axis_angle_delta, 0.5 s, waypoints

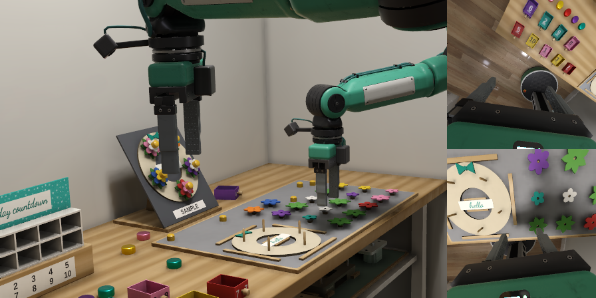R 312 -282 89, 0 0 -100, -30 -96 0, 63. L 466 363 310, 0 0 -100, 0 -100 0, 110. Base. Camera 236 1246 483, 19 -96 -18, -98 -19 -4

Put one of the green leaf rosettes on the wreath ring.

right position: -2.3 -4.3 -3.7; rotation: -0.01 0.03 -1.00 4.8
left position: 0.0 0.0 0.0; rotation: 0.68 -0.74 -0.05 0.1
base: 0.0 0.0 0.0
